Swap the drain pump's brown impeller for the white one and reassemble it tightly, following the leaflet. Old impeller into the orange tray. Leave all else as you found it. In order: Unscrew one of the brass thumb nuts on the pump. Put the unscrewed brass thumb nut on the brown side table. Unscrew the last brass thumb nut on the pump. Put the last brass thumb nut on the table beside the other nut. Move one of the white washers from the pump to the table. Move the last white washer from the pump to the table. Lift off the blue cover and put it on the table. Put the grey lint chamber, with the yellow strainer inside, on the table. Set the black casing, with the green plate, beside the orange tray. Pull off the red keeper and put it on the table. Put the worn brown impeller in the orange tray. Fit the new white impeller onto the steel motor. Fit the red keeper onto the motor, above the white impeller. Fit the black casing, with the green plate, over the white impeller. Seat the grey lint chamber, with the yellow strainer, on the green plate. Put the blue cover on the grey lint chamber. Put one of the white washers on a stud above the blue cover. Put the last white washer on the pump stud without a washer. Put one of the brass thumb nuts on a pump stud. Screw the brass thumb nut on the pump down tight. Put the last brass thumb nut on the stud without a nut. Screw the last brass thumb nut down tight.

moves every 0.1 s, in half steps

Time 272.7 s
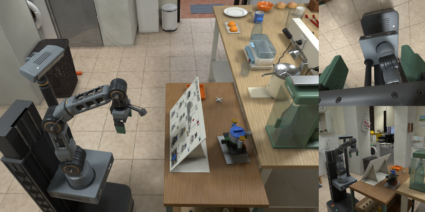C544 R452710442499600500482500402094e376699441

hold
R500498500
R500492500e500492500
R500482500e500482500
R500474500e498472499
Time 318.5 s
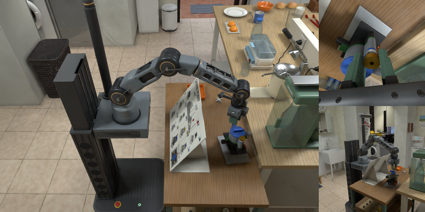C544 R582733463500600500562499578026e504654480

hold
R500496500
R500476500
R500456500
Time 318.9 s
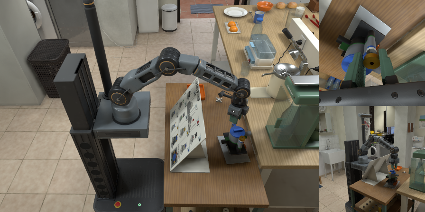C544 R582730463500600500563499578026e503653480

R499450502500512500500
R500458504500524500500
R501478513500532500500
R501500522500540500500
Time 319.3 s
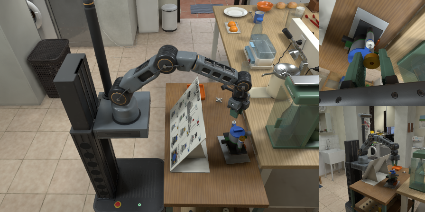C544 R582723465501600500576499565026e501651481

R502526542500562500500
R502548560502584501500
R503562578502598501500
R503568582502606501500
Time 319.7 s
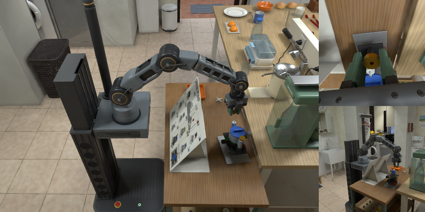C544 R583733478500600500600500509026e503652485

R502568584503610499500
R504568585501610498500
R504568585500610500500
R504568585503610499500
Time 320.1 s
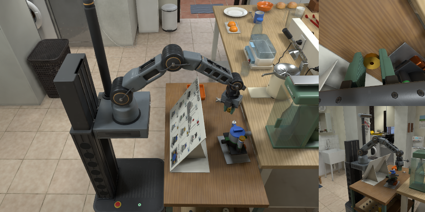C544 R583748496500600499575500434026e508657493

R504566585503610499500
R502566584503610499500
R503564578503604499500
R503562568503596499500
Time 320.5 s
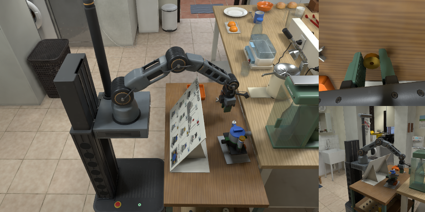C544 R584762513500600500508500400026e512666502

R502552546502576501500
R501544522500554500500
R500532507501530498500
R500524500
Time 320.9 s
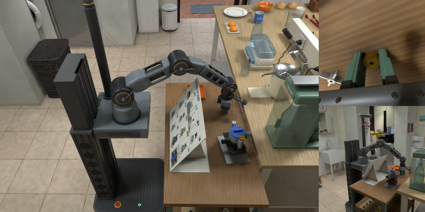C544 R584771518500600500474500403026e515672505

R500512500
hold
hold
R500500500
hold
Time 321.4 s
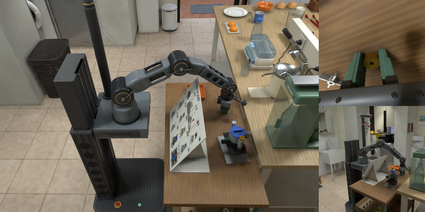C544 R584771518501600500474500403026e515673505

hold
hold
R500500500500500500511
hold
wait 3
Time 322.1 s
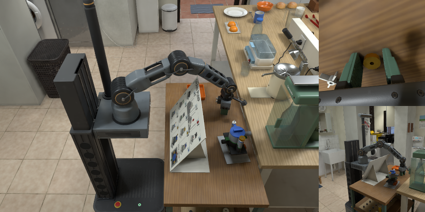C544 R584771518501600500474500403037e515673505

hold
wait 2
R500478500
R499456497500504500500
R499440487500522500500
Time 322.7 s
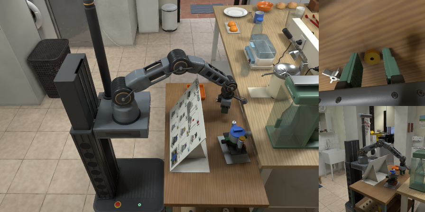C544 R584767518501600500473500404037e514670505

R498436473499544502500
R503434443502568501500
R501434416502586501500
R501434397502596501500
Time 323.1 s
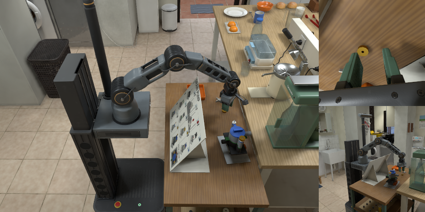C544 R584753507500600500433500426037e510662499

R502432395500600500500
R502432395500600500500
R500432394500600500500
R501434392502600501500
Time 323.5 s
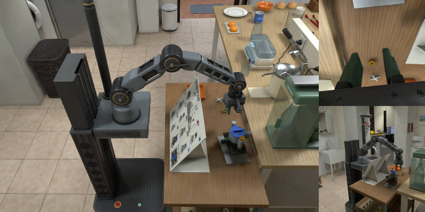C544 R585739485501600500401501489037e506655489

R502438391502602501500
R502448388500602500500
R501456385500604500500
R501466381500604500500
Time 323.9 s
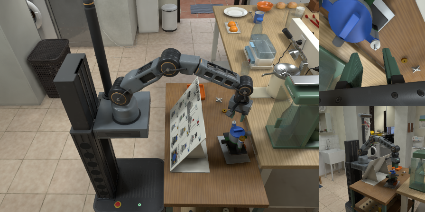C544 R585727461501600500421500561037e504655479

R501478381500602500500
R502492395500590500500
R501504416500574500500
R501520449500554500500
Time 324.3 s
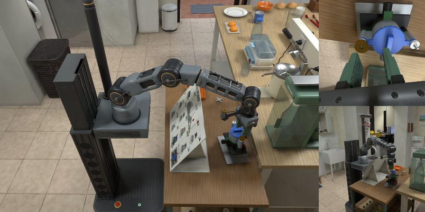C544 R585725439500600500474500597037e506662469

R501532475500538500500
R501524494500520500500
hold
hold
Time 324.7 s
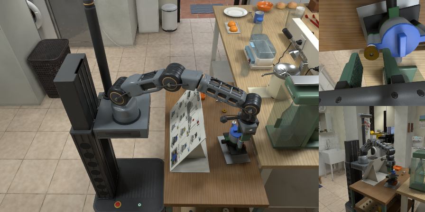C544 R585729436500600500492500600037e507665467

hold
R500512500
R500522500
R498526499
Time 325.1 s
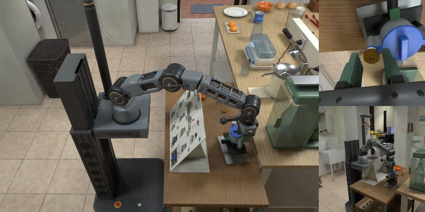C544 R585732436500600500492500600037e508665467

R500522500
R500514500
R500506500
hold
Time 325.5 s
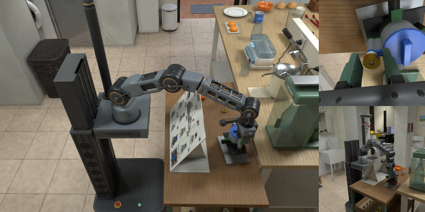C544 R585735436500600500492500600037e508666466

R500500500500500500462
hold
hold
hold
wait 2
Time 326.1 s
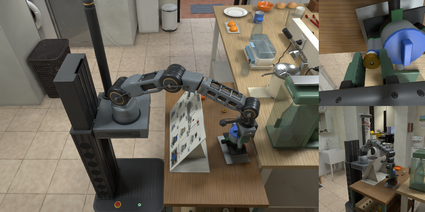C544 R585735436500600500492500600027e508666466

hold
hold
R500500500499452502490
R500500500497402501490
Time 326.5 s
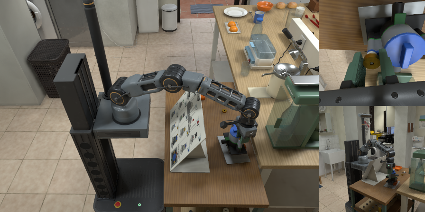C544 R585735436500600500469500595027e508666466

R500500500498380499490
R500500500500376500500
R500500500497378501500
R500500500497378501500
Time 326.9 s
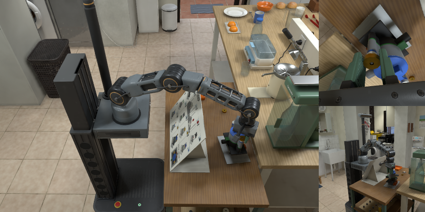C544 R585735436500600500407500536027e508666466

R500500500498378499500
R500500500500378500500
R500500500498378499500
R500500500498378499500
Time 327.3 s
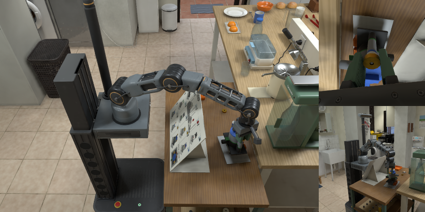C544 R585735436500600500414500450027e508666466

R500500500497378501500
R500500500497378501500
R500500500497376501500
R500500500497378501500
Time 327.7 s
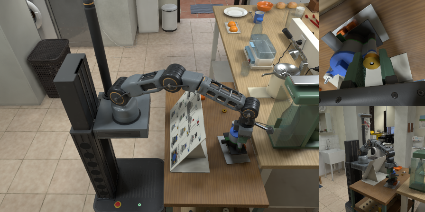C544 R585735436500600501485501401027e508665466

R500500500497378501500
R500500500497378501500
R500500500497376501500
R500500500497378501500
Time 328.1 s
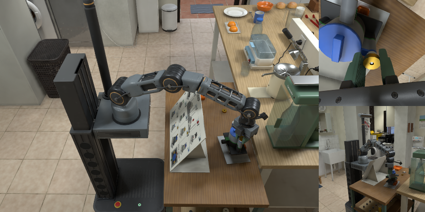C544 R585735435500600501568501427027e508666466

R500500500496378500500
R500500500497378498500
R500500500498378499500
R500500500498378499500
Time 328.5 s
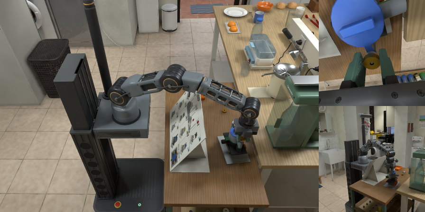C544 R585734435500600500600500507027e508666466

R500500500498378499500
R500500500498386499510
R500500500500428500508
R500500500500472500500
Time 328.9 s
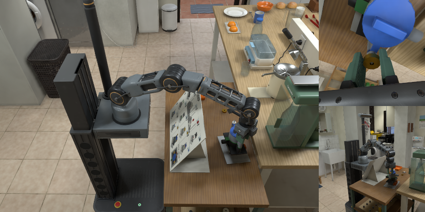C544 R585734435500600500575500566028e508666466

hold
hold
hold
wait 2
R500498500500550500500
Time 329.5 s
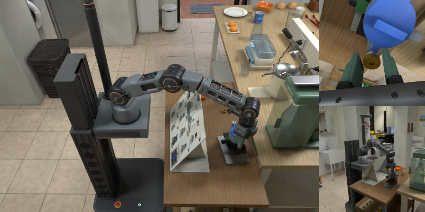C544 R585734435500600500574500567035e508666466

R500498500500600500500
R500500500500620500500
R500500500501620498500
R500500500501622498500
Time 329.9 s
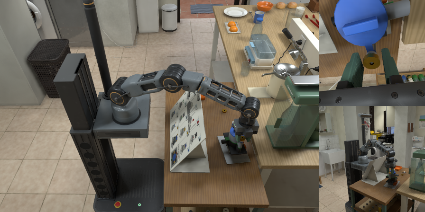C544 R585734435500600500600500505035e508666467

R500500500503622499500
R500500500502622501500
R500500500502622501500
R500500500500622500500
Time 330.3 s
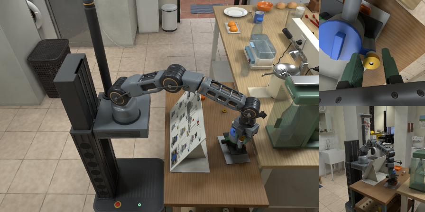C544 R585734435500600500558500418035e508666466

R500500500501622498500
R500500500501622498500
R500500500503622499500
R500500500502622501500
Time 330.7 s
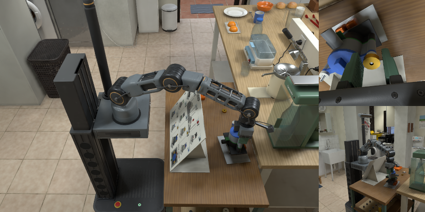C544 R585734435500600500472500404035e508666466

R500500500502622501500
R500500500500622500500
R500500500501622498500
R500500500501622498500
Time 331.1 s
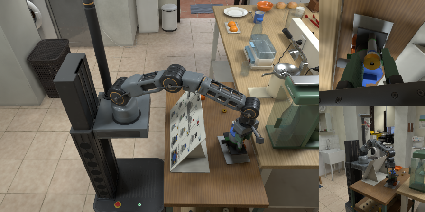C544 R585734435500600500408500461035e508666466

R500500500501624498500
R500500500502622501500
R500500500502622501500
R500500500501622498500
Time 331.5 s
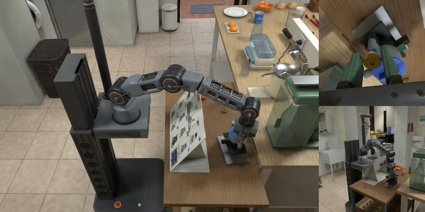C544 R585734435500600500412500548035e508666466

R500500500501620498500
R499500502500622500500
R500500500500616500484
R500500500500574500500
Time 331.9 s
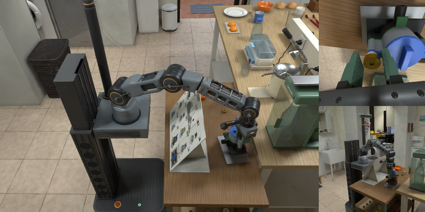C544 R585735435500600500480500598035e508666467

hold
R500500500
hold
hold
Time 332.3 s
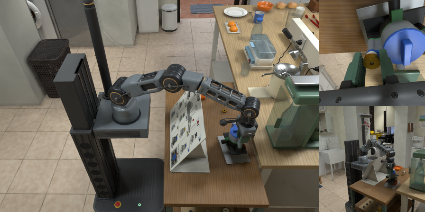C544 R585734435500600500492500600027e508666467

hold
hold
R500500500500452500490
R500500500500402500500
R500500500500380500500
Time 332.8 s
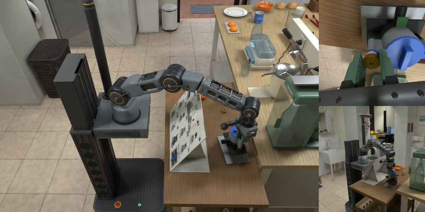C544 R585734436500600500459500591027e508666467

R500500500500378500500
R500500500499378502500
R500500500497378501500
R500500500498378499500
